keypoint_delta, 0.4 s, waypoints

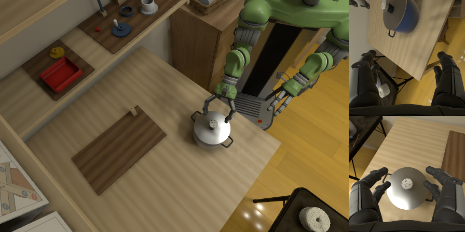R 155 838 379, -30 67 -69, -92 0 39, 80, tips 18 -48 146, 18 48 146, -18 47 147, -18 -48 147. L 424 881 443, -57 70 -42, 30 66 69, 126, tips 18 74 147, 18 -74 147, -18 -74 147, -18 74 147. Base. Camera 1079, -3 91 41, 100 4 0

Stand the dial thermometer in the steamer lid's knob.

R505477511504500500496500503t500500500i500500500m500501499r500500500 L500500500 B500500500
